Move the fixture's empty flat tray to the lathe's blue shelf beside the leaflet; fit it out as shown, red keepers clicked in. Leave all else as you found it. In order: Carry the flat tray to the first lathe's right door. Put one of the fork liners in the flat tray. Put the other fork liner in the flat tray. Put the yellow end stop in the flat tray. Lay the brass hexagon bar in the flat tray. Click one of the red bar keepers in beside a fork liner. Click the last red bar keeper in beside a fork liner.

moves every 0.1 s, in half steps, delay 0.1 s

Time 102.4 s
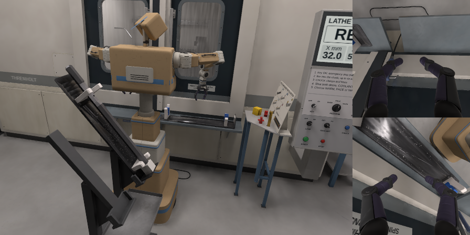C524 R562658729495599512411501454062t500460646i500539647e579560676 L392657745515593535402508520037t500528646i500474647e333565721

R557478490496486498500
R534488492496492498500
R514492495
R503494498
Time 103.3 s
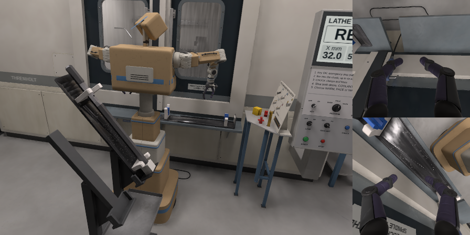C524 R575654726495600507417500445062t500460646i500539647e581557673 L391657745514593534402508520037t500528646i500474647e333565721

B500464501
B500453501
B500444500
B501442500
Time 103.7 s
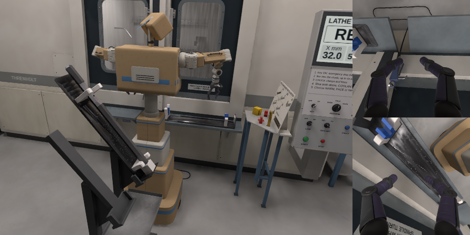C524 R589654723495600507417500444062t500460646i500539647e594557670 L405657742515593534402508520037t500528646i500474647e347565718

B501443500
B500450500
B500459500
B500473500
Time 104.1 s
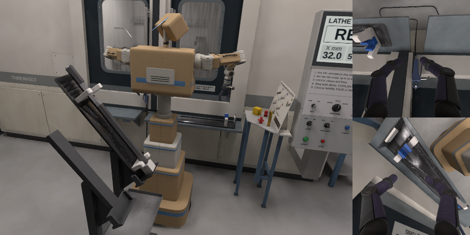C524 R612654719495600507417500444062t500460646i500539647e617557666 L428657738514593535402508520037t500528646i500474647e369565713

B500488500
B499491500
B499483500
B498471500
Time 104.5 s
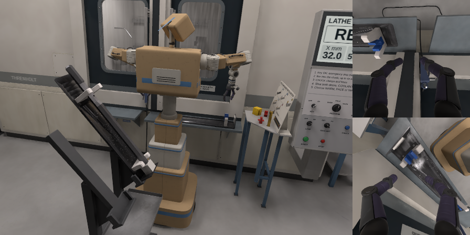C524 R619653717495600507417500444062t500460646i500539647e625557664 L435657736515593534402508519037t500528646i500474647e376565711

B498460500
B498451501
B497444501
B496440500
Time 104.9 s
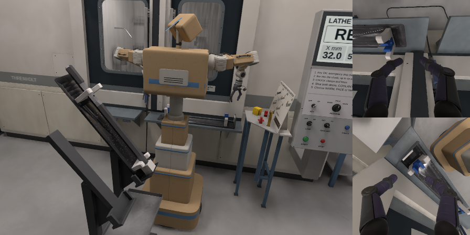C524 R636654713495600507417500444062t500460646i500539647e641557660 L452657732515593535402508520037t500528646i500474647e393565708

B496437500
B497439500
B497439500
B497446500
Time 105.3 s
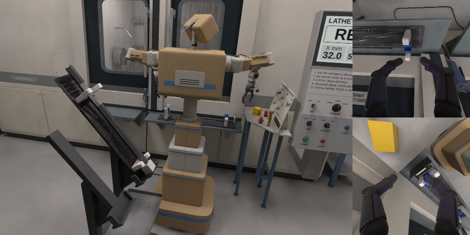C524 R661654707495600507417500444062t500460646i500539647e666557654 L477657725514593535402508519037t500528646i500474647e418565701

B497453500
B498465500
B499475500
B499487500
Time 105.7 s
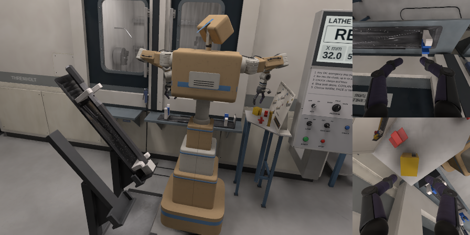C524 R680654702495600507417500444062t500460646i500539647e685557649 L496657720514593535402507520037t500528646i500474647e437565695

hold
hold
hold
hold
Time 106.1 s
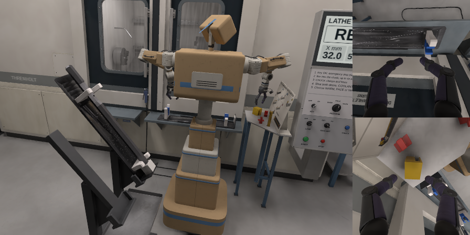C524 R683653701495600507417500444062t500460646i500539647e689557648 L499657719514593535402508519037t500528646i500474647e440565694

hold
hold
hold
R494504499
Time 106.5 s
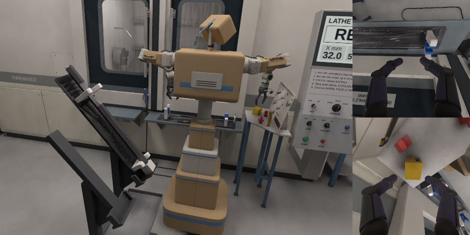C524 R683654701495600507417500444062t500460646i500539647e689557648 L499657719514593535402508519037t500528646i500474647e440565695

R492512499
R490526497
R490538497500502500500
R493540498
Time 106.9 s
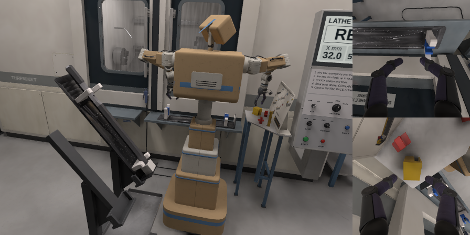C524 R682657701495600507417500444062t500460646i500539647e688559649 L499657719514593535402508519037t500528646i500474647e440565695

R496536498
R499524498
R500514497502500499500
hold
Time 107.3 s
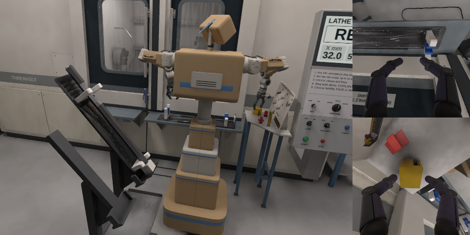C524 R681665701495600507416499445062t500460646i500539647e687564651 L499657719514593535402508519037t500528646i500474647e440565695

hold
hold
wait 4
R500498497t500505500i500495500
R500500497
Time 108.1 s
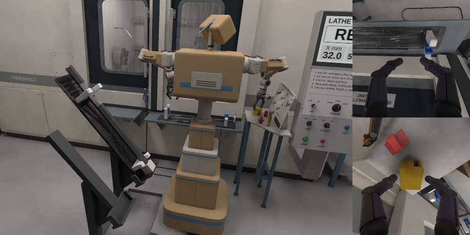C524 R681666701495600507417500445062t500461646i500539647e687564651 L499657719514593535402508519037t500528646i500474647e440565695

Rt500505500i500495500
R498500497t500505500i500495500
Rt500505500i500495500
R499500498t500505500i500495500
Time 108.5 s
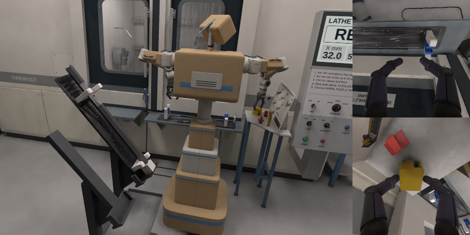C524 R681667701495600507417500445049t500467646i500533647e687564651 L499657719514593535402508519037t500528646i500474647e440565695

Rt500499500i500495500
R499500498t500504499i500493498
R499498498t500515496i500478494
R499496498t500525492i500466487
R499494498t500527491i500463485
R499492498t500527490i500462484
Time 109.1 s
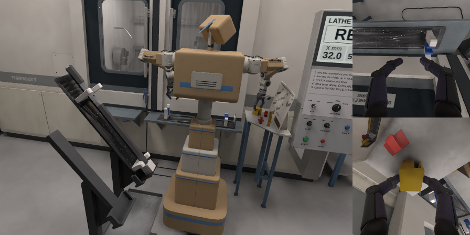C524 R681667701495600507417500445042t500470646i500529646e687565651 L499657719514593535402508519037t500528646i500474647e440565695

R499482498
R499470498
R498452497
R498436497500498500500
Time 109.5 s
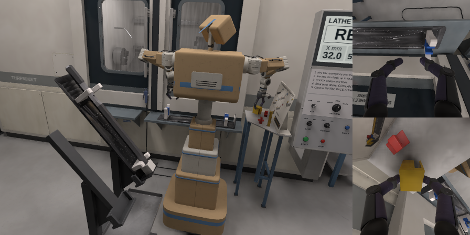C524 R681663701495600507417500445042t500471645i500529646e687563650 L499657719514593535402508519037t500528646i500474647e440565695

R491428492499490498500
R482434486499480498500
R470454480498466497500
R458474474496452495500e497476502
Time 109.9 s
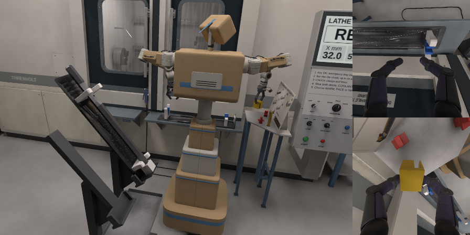C524 R679650699496600507423501436042t500471645i500529646e689556646 L499657719514593535402508519037t500528646i500474647e440565695

R450492473496440495500e493484510
R447502472495432496500e489492518
R446508478495430496500e483498528
R445512483496430498500e485506526
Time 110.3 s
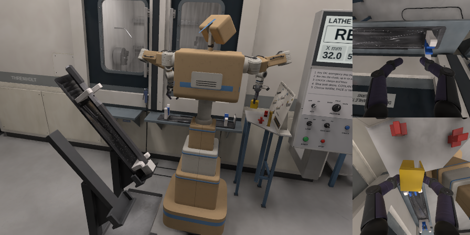C524 R669649694497600502458501409042t500471645i500529646e688553647 L499657719514593535402508519037t500528646i500474647e440565695

R447516489496430498500e483512530
R449518495497432500500e476508538
R451518504497432500500e469508543
R453524510496432501500e461512549
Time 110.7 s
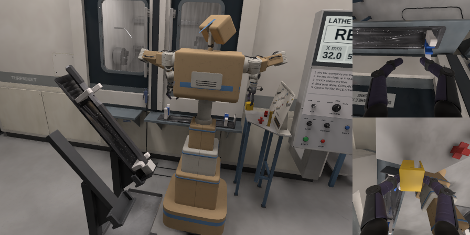C524 R658653692498600499510499400042t500471645i500529646e684554654 L499657720514593535402508520037t500528646i500474647e440565695

R455528516497432502500e460512547
R455526523498430504500
R457530529498430504500
R459534536498430504500
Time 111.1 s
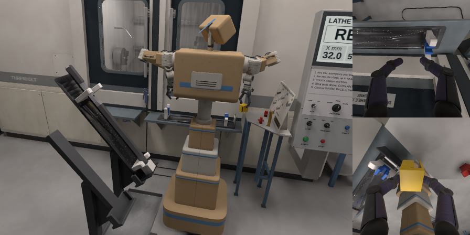C524 R648660697498600495558497418042t500471645i500529646e676556664 L499657720514593535402508519037t500528646i500474647e440565695

R459536543498432504500e441538544
R461538549501432504500
R466538548501438504500
R472532543501448504500e438536531
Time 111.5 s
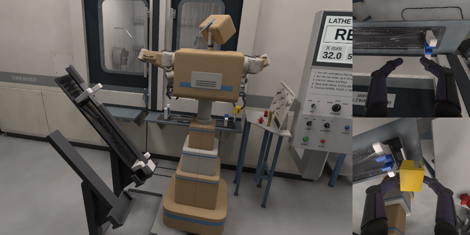C524 R640669707498600492590498456042t500471645i500529646e664563674 L499657720514593535402508519037t500528646i500474647e440565695

R480522533501462504500e452536523
R489512518500476503500e467526512
R495504506501488502500
hold
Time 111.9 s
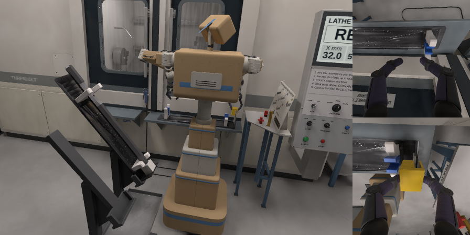C524 R636674713498600491598500480042t500471645i500529646e653570679 L499657720514593535402508519037t500528646i500474647e440565695

hold
hold
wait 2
R502496496
hold
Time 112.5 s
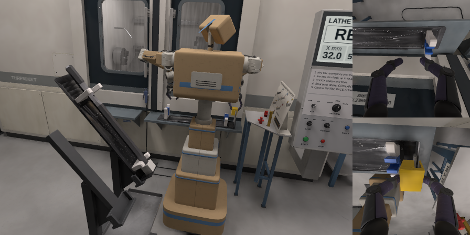C524 R636674713498600491598500481042t500471645i500529646e653570678 L499657720514593535402508519037t500528646i500474647e440565695

R503498498
hold
hold
hold
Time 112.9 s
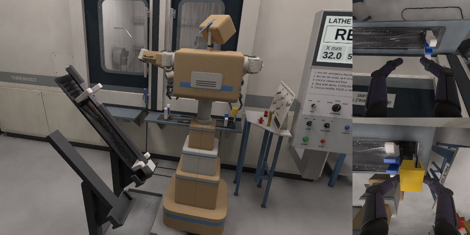C524 R636674713498600491598500481042t500471645i500529646e653570678 L499657720514593535402508519037t500528646i500474647e440565695

R499502496499500498500
R498510497499498498500
R497520500499498498500
R498526501499498498500e474536505
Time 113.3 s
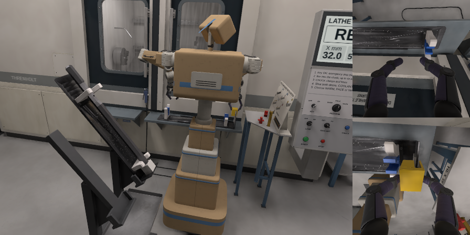C524 R636676713499600491598500481042t500471645i500529646e652571679 L499657720514593535402508519037t500528646i500474647e440565695

R499530498
R502532496
R500536497
R502536496
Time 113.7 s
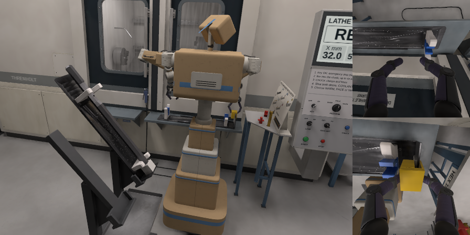C524 R636682714500599490598499482042t500471645i500529646e648578679 L499657720514593535402508519037t500528646i500474647e440565695

R500532497
R500524497502500499500
R500516497
R500508497
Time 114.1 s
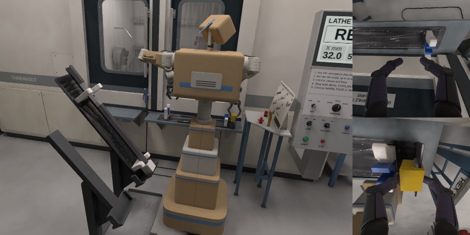C524 R636690714500599490598498482042t500471645i500529646e643584679 L499657720514593535402508519037t500528646i500474647e440565695

hold
hold
hold
Rt500513497i500479495 Lt500499500
Rt500500501i500499500
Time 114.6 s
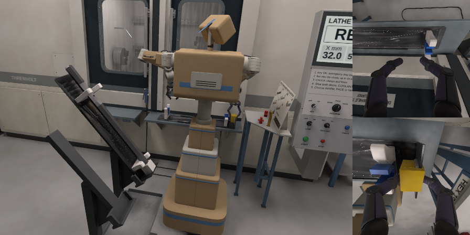C524 R636691714500600490598498482042t500471645i500530646e643585678 L499657719514593535402508519037t500527646i500474647e440565695

R502498496t500498500i500502500
R502496496t500496500i500503500 L503496498
R502488496t500493500i500506500 L507494500498498497500
R499478496t500493500i500506500 L514492502494494495500
R499462496501502502500t500496500i500504500 L525488504489488488500
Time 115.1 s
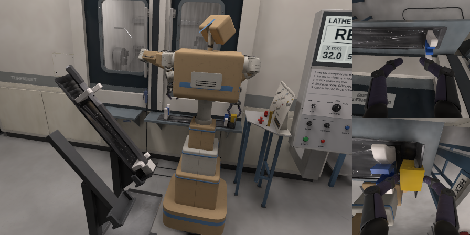C524 R636690714500600490598498482053t500465646i500535646e643584679 L500657720515593533402510518036t500527646i500474647e440565695

R500452497501508504500 L538482507484484482500
R499448498500518510500 L548478511478480477500
R494450499501526514500 L554478515474476475500
R491458502503538520500 L556476515472474473500
